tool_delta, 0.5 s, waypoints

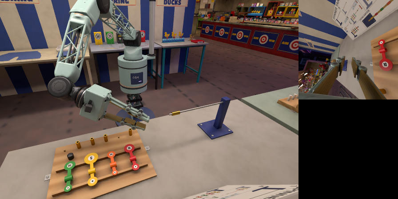R -26 400 487, 92 36 -14, -38 92 -11, 30. Camera 547, 1 52 86, 100 -1 0

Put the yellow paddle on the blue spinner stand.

R564568420438509461500
